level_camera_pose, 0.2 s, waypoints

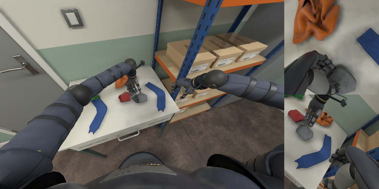R 213 445 353, 0 100 0, -50 0 87, 44, tips 15 17 124, 21 76 125, 4 76 125, -13 77 122, -27 79 109. L -33 548 462, 43 78 -45, 54 -62 -57, 41, tips 15 -18 124, 21 -75 125, 4 -75 125, -12 -75 122, -28 -76 109. Base. Head -5 52. Camera 1408, 0 79 62, 100 0 0
R553611338500600500450500587044t500500500i500500500m500500500r500500500l500500500 L492637366543578455554438443041t500500500i500500500m500500500r500500500l500500500 B500500500 E500500

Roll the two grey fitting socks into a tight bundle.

Rm500501499r500501500 L491635366539582458557443441041r500499500
